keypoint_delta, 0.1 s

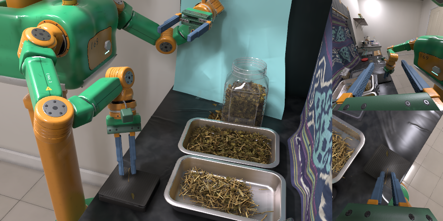R -95 566 625, 6 93 -37, -99 0 -16, 18. L 26 297 858, -53 7 -84, -85 -6 53, 80. Camera 613, 0 53 85, 100 0 0

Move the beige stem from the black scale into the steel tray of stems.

R499504502497500498506501500 L500500500500500499500500499
